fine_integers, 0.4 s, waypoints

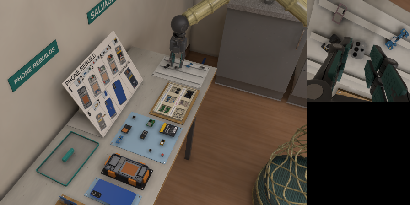R 860 -200 901, 1 -3 -100, -100 7 -1, 35. Base. Camera 720 1119 1904, 14 -70 -70, -98 -20 0
86012,-20048,90108,21340,-22820,413,3483,0,0,0

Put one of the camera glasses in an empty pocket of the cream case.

86017,-20015,89808,21463,-22951,55,3482,-3,0,-2
